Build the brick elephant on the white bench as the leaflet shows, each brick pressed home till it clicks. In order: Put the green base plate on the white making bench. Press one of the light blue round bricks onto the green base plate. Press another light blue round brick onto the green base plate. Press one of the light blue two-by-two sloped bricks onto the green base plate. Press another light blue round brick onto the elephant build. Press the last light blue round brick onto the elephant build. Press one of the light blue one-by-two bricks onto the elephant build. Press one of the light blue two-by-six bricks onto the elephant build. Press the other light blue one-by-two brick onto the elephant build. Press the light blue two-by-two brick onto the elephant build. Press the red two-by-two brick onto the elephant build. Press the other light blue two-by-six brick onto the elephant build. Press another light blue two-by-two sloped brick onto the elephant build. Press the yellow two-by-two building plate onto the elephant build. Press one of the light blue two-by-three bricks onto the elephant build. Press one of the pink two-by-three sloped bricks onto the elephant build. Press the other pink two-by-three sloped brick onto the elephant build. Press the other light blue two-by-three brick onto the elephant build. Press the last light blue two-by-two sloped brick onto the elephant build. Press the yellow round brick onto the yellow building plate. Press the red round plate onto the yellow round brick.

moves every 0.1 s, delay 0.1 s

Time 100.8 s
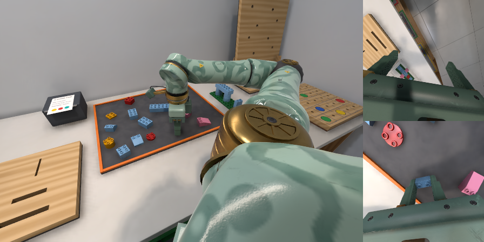C539 R497594351500600500497500600031e569543350 L415541226500600500472500404110e428496156 E427539

R501500500500500500490
hold
hold
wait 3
R500488499
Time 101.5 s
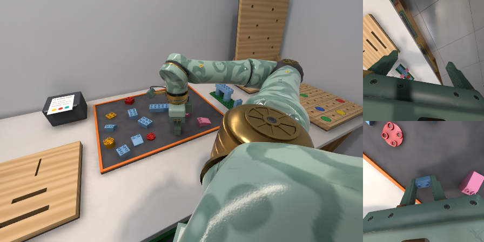C539 R497594351500600500497500600031e569543350 L415541226500600500472500404110e428496156 E427539

R502476501500502500500e501499500
R511469506500510500500e506500496
R521467512500518500500e515498490
R532473518500520500500e523496483
